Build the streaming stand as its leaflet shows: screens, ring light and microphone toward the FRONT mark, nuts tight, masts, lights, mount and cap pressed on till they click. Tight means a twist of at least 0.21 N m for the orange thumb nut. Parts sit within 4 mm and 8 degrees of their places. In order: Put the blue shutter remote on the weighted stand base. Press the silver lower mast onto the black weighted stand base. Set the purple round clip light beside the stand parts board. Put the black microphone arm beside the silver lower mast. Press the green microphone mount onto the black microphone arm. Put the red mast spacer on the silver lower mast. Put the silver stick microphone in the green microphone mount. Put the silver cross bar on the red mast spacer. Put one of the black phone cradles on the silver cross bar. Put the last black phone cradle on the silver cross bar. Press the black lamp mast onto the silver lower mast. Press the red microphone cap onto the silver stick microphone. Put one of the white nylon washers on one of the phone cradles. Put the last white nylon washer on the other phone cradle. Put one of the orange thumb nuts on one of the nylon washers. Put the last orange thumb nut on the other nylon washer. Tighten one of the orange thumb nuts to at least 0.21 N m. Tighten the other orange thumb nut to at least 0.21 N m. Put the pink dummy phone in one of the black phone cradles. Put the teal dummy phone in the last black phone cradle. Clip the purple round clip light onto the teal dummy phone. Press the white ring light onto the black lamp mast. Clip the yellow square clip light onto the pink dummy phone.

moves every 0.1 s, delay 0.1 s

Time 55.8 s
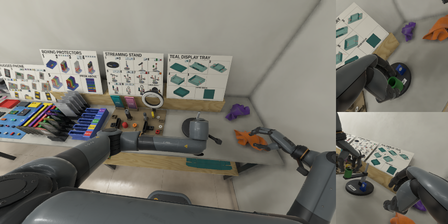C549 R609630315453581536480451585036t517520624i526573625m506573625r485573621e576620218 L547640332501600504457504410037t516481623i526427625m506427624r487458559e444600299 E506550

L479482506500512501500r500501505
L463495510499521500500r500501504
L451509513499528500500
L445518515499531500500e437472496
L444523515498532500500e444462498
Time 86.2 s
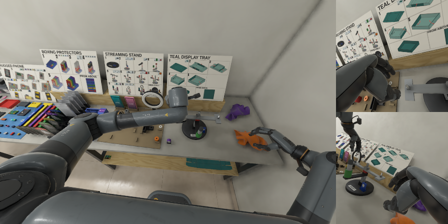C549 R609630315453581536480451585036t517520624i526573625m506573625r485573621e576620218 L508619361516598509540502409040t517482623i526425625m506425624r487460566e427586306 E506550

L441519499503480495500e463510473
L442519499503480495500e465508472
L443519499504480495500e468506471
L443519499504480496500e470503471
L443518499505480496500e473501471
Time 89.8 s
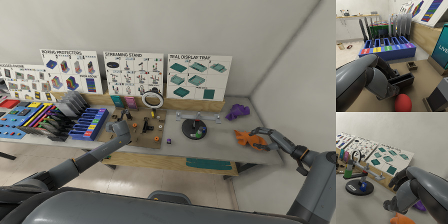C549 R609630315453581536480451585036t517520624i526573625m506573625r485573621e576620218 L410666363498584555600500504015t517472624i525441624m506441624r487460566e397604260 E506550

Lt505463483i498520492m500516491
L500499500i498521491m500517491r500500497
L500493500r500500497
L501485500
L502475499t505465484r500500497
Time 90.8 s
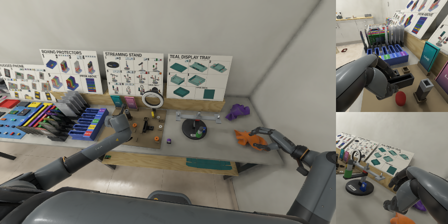C549 R609630315453581536480451585036t517520624i526573625m506573625r485573621e577620218 L421645359504583555600500492012t516469623i525441625m506441624r487459558e392599258 E506550

L556486483500517500500i499518493e503503502
L557487484500517500500i499517493r500499499e506505504
L557488484500517500500t504472489m500513494r500499499e508506506
L557488483500517500500e509507508
L557488483500517499500e511508511
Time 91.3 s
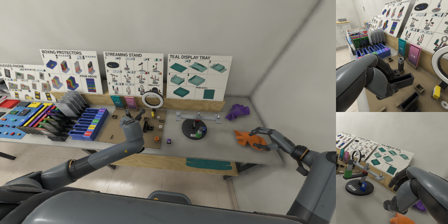C549 R609630315453581536480451585036t517520624i526573625m506573625r485573621e576620218 L452638349520584551592502461012t517469623i525441625m506441624r486457556e394601259 E506550

L556488483500517499500e513508513
L556488484500518500500e516509515
L557488486500518500500e520509517
L558488489500518500500t504473490e523508520
L558487493500518500500e526507523
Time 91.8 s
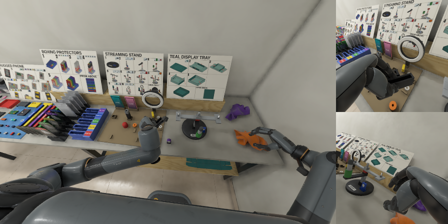C549 R609630315453581536480451585036t517520624i526573625m506573625r485573621e576620218 L485631340535584542574502433012t517469623i525441625m506441624r486457556e403606267 E506550

L558487498500518499500e528505526
L558488503499518499500e530502528
L558487506500518500500e532499529
L558487508500519500500e533495529
L559487509500519499500t505472489e533493528
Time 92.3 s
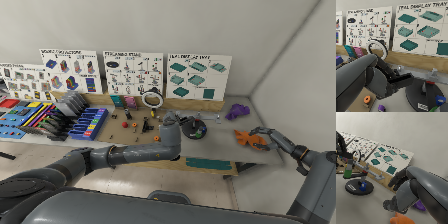C549 R609630315453581536480451585036t517520624i526573625m506573625r485573621e576620218 L518624340546584528547503412012t517470623i525441625m506441624r486457556e420608282 E506550

L559487510500518499500e535490526
L559487510500518499500e536488525
L558487509500518499500e535485523
L556488509500518499500t504471488e535484520
L553489509500517499500e535482517
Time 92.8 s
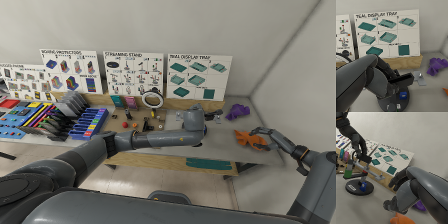C549 R609630315453581536480451585036t517520624i526573625m506573625r485573621e576620218 L551617343553584510514503401012t517470623i525441625m506441624r486457556e440602297 E506550

L548495508500514499500e532484513
L540502507500512499500
L526511505500508499500
L513518504500504499500
L505518502
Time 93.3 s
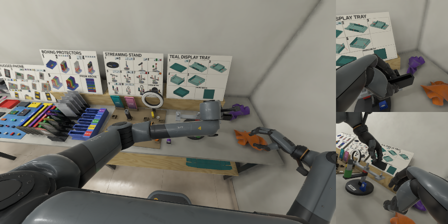C549 R609630315453581536480451585036t517520624i526573625m506573625r485573621e576620218 L573619346553585498491503400012t517470623i525441625m506441624r486457556e456595302 E506550

L500513501
L499507500
hold
hold
hold
L499501503502501498500
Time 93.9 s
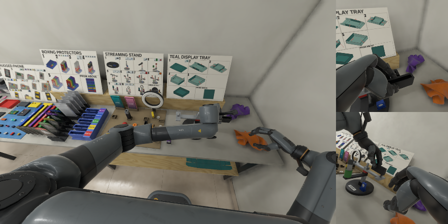C549 R609630315453581536480451585036t517520624i526573625m506573625r485573621e576620218 L574624346554584497491503400012t517470623i525441625m506441624r486457556e457597301 E506550

L499503505503501496500
L499504503
L499504501
L500505500
L500506500
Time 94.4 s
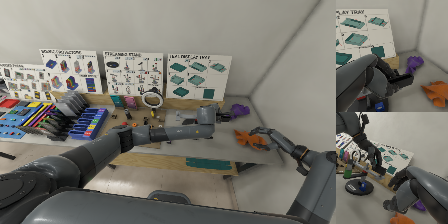C549 R609630315453581536480451585036t517520624i526573625m506573625r485573621e576620218 L573625348557582499490506401012t517470623i525441625m506441624r486457556e456598300 E506550

L500508500
L500512500e499501499
L500513500
L499513500
L499510500
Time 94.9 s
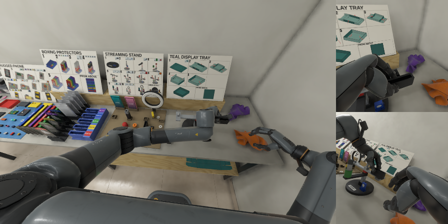C549 R609630315453581536480451585036t517520624i526573625m506573625r485573621e576620218 L574631348557582499490506401012t517470623i525441625m506441624r486457556e456599299 E506550

L500506500
hold
hold
hold
Lt502485496i499509497m500507498
Lt501500500i500501500m500501500
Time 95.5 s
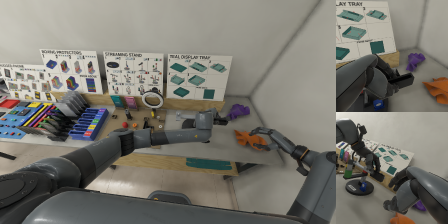C549 R609630315453581536480451585036t517520624i526573625m506573625r485573621e576620218 L573634348557582499490506401012t517470623i525441625m506441624r486457556e456600298 E506550

L500499500t500501500i500499500m500499500
L500498500t500501500i500498500m500498500
Lt500501499i500498499m500498499
L500497500t500502500i500497500m500497500
L500492500t500507500i501491500m500491500r500501504
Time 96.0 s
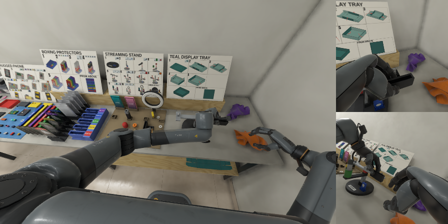C549 R609630315453581536480451585036t517520624i526573625m506573625r485573621e576620218 L573633348557582499490506401017t517472623i525439625m506439625r486457556e456600298 E506550

L499485500t500510500i501488500m500488500r500501505
L495475499500502501500t500506500r500501505
L489469498500504501500r500501505e486488512
L471476497500511503500r500501505e466486514
L453488495500518506500r500501504e447486512
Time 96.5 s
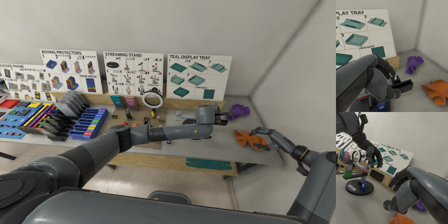C549 R609630315453581536480451585036t517520624i526573625m506573625r485573621e576620218 L571623348556583498487506401038t517481623i526427625m506427624r487459562e453597301 E506550

L442501493501522506500e438483507
L440510492501524506500r500500501
L440514491501524507500r500500501
L441516491502524507500
L441516493503524506500
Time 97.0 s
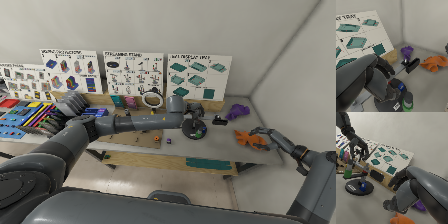C549 R609630315453581536480451585036t517520624i526573625m506573625r485573621e577620218 L541624343541589480449504414038t517481623i526426625m506426624r487460566e422586304 E506550

L440516498503524506500
L440517504503524505500
L440517511504524505500
L442516519505523505500
L445515524505523504500
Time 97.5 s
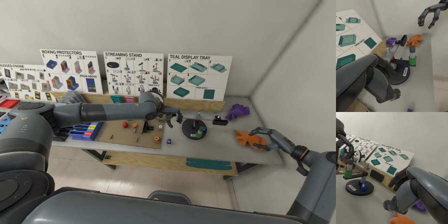C549 R609630315453581536480451585036t517520624i526573625m506573625r485573621e577620218 L508633344520594474416503445038t517481623i526426625m506426624r487460567e401567301 E506550

L445515525505524504500
L445516525506524503500
L447517525506522502500
L449518523505521502500
L456520520505518502500e511508507
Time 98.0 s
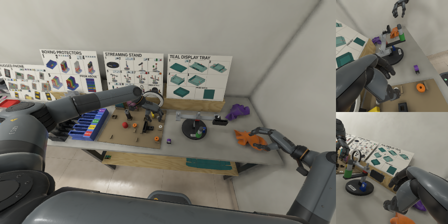C549 R609630315453581536480451585036t517520624i526573625m506573625r485573621e576620218 L477642357504598480401501486038t517481623i526426625m506426624r487460567e400567300 E506550

L466523516504514502500
L478524510503509501500
L488524504501505501500
L495519502
L499513501
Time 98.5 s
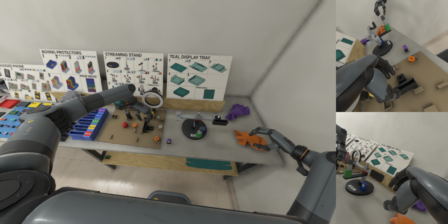C549 R609630315453581536480451585036t517520624i526573625m506573625r485573621e576620218 L461654365498599485400500509038t517481623i526426625m506426624r487460567e406573302 E506550

L500507500501500500500
hold
hold
L500507500t500498500i500503500m500502500
L500515501t500495500i500505500m500504500
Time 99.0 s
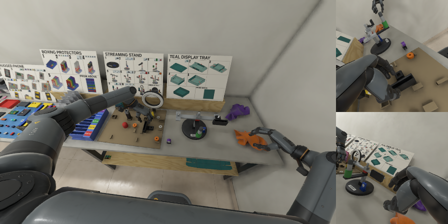C549 R609630315453581536480451585036t517520624i526573625m506573625r485573621e576620218 L461657365498599486400499510038t517481623i526426625m506426624r487460567e407575303 E506550

L500518500m500504500
L500516500t500496500i500505500m500504500
L500511500t500497500i500505500m500504500
L500505500t500497500i500505500m500504500
Lt500497500i500505500m500504500
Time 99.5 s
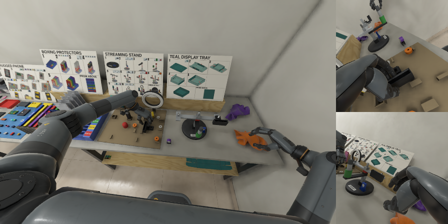C549 R609630315453581536480451585036t517520624i526573625m506573625r485573621e576620218 L460665365498599486400499510026t517475623i525433625m506432624r487460567e412579303 E506550

Lt500496500i500505500m500504500
L500500500t500496500i500505500m500504500
Lt500496500i500505500m500504500
Lt500501500i500501500m500504500
Lm500504500
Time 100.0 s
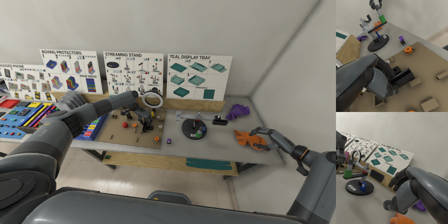C549 R609630315453581536480451585036t517520624i526573625m506573625r485573621e576620218 L461666365498599486400499510016t517471624i525439625m506438624r487460567e412580303 E506550

Lt501492498i500505498m500502499
Lt502476493i499513496m500508496r500500497
L500499500t504464485i498519493m500513493
L500493500t505462482i498521491m500516491r500500497
L500486500t506462482i498522491m500517491r500500497e493490501
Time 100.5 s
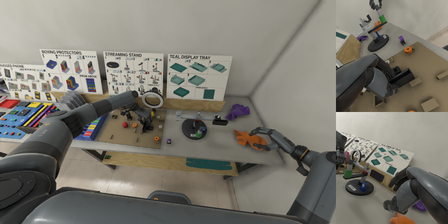C549 R609630315453581536480451585036t517520624i526573625m506573625r485573621e576620218 L461666365498599486400499510012t516469623i525441625m506440624r487460565e412580303 E506550

L501477499500499500500i498522490r500500497
L504468499500496500500t506464483r500500497
L512461497500489500500t505466484i498521491m500516492r500500497
L522457495500481500500t505468486i498519492m500515493
L530461492500473500500t505469487m500514493r500499497e475472488
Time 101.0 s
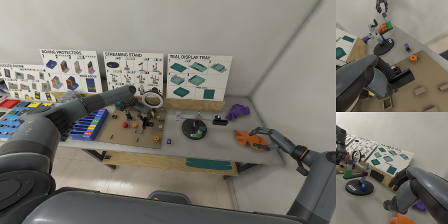C549 R609630315453581536480451585036t517520624i526573625m506573625r485573621e576620218 L463651365499599486400499501012t516469623i525441625m506440624r487460560e403572301 E506550

L535468491500467499500t505470488i499518493e480472490
L536475490500468498500t505471488
L534479490500471499500t505472489m500513494r500499499e492490494
L534481490500471499500i499517493e495511492
L535481490500470499500e500534490
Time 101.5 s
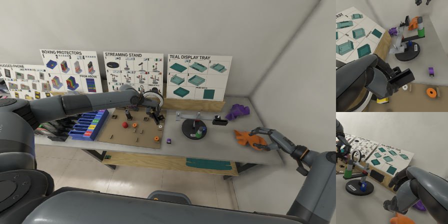C549 R609630315453581536480451585036t517520624i526573625m506573625r485573621e576620218 L481634360507599488414500448012t516469623i525441625m506440624r487458557e394560297 E506550

L535480491501469499500t504473489e508541494
L535479492502467499500r500499500e518537502
L536480492501467500500
L533484493501471500500t504472489
L528488495501475500500
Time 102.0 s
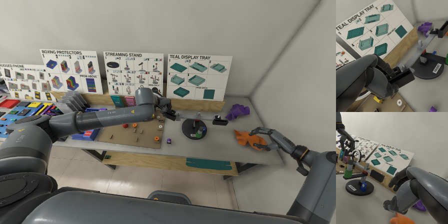C549 R609630315453581536480451585036t517520624i526573625m506573625r485573621e577620218 L501623355514599496458502409012t517469623i525441625m506440624r486457557e401577296 E506550

L522495495501479501500
L516501496501484501500
L509507497500492500500
L503509499
L499507500
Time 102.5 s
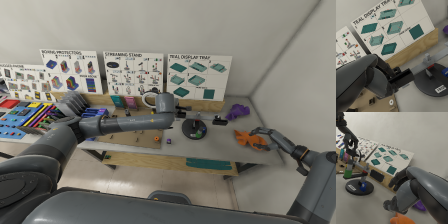C549 R609630315453581536480451585036t517520624i526573625m506573625r485573621e576620218 L512621352515599502491504401012t516469623i525441625m506440624r486457557e414586301 E506550

hold
hold
hold
L501502500502499499500
L501504501503498498500
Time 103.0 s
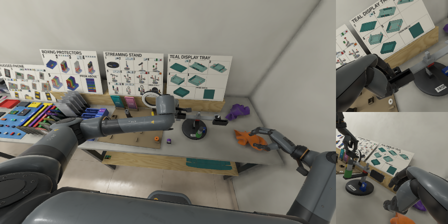C549 R609630315453581536480451585036t517520624i526573625m506573625r485573621e576620218 L512623352514599502491503401012t516469623i525441625m506440624r486457557e415587301 E506550

L501505501
L500504500
L500505500
L500506500
L500509500
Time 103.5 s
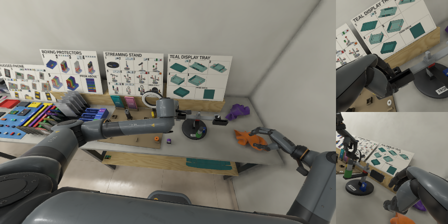C549 R609630315453581536480451585036t517520624i526573625m506573625r485573621e576620218 L512625353516599505492506400012t516469623i525441625m506440624r486457557e415588300 E506550

L500512500
L500513500e499502498
L499513500e499502498
L499510500e499502498
L500506500
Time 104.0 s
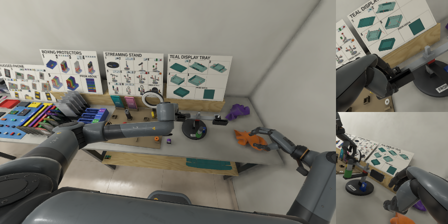C549 R609630315453581536480451585036t517520624i526573625m506573625r485573621e576620218 L512632353516599505492506400012t516469623i525441625m506440624r486457557e415590298 E506550

L500502500
hold
L500500500
Lt505472489i499518493
Lt504478493i499514495m500510496
Lt501493498i500505498m500503498
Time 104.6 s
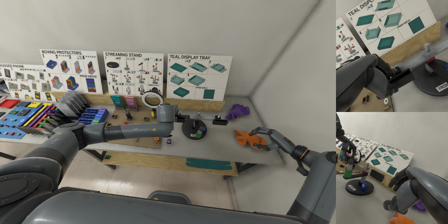C549 R609630315453581536480451585036t517520624i526573625m506573625r485573621e576620218 L512633353516599505492506400012t516469623i525441625m506440624r486457557e415590298 E506550

L500499500t500501500i500499500m500499500
L500498500m500498500
Lt500501500i500498500m500498500
L500499500t500501500i500498500m500498500
L500498500t500505500i501493500m500495500r500501501
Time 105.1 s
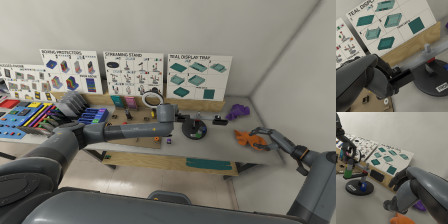C549 R609630315453581536480451585036t517520624i526573625m506573625r485573621e576620218 L512633353516599505492506400017t517471624i525438625m506438624r486457557e415590298 E506550

L500492500t500510500i501488499m500490500r500501505
L499487500t500511500i501487499m500488500
L494480501t500507500r500501505
L486476504500500501500i500496500r500501505
L470483510499501502500r500501504e477483497
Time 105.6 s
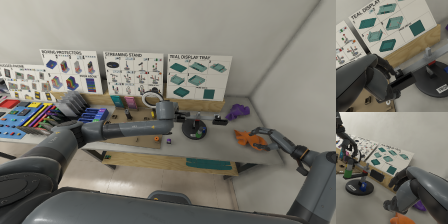C549 R609630315453581536480451585036t517520624i526573625m506573625r485573621e576620218 L511627353516599505492506400040t516482624i526425624m506426624r487458562e414588299 E506550

L456494514499501503500m500499500r500501503e468481490
L448502517499501503500e466482484
L446507517499501503500e468482481
L446510518499501503500e471482480
L446511518499501503500e474481481
